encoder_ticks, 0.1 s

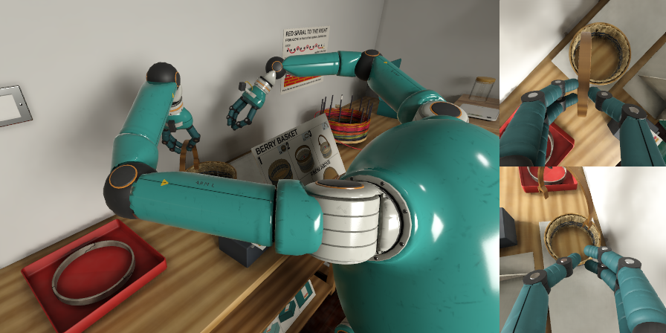R joints 121 62 -91 84 127 -49 43, 622 -59 261, 25 60 -76, 97 -15 21, 4, tips 0 -11 146, 12 10 146, -12 10 147. L joints 95 58 -42 88 -95 92 -88, 606 158 254, 27 -28 -92, -73 -69 -1, 11, tips 0 15 145, 12 -13 147, -12 -13 147. Torso joints 424. Base. Camera -58 541 609, 62 -61 -50, -71 -71 0
3422,2758,1017,3008,3489,1495,2533,4,0,-11,146,12,10,146,-12,10,147,3125,2704,1572,3046,968,3097,1051,11,0,15,145,12,-13,147,-12,-13,147,424,0,0,2048

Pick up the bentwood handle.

3421,2758,1017,3008,3489,1496,2532,4,0,-11,146,12,10,147,-12,10,147,3151,2648,1561,2952,997,3102,872,0,0,3,140,12,-4,143,-12,-4,143,424,0,0,2048
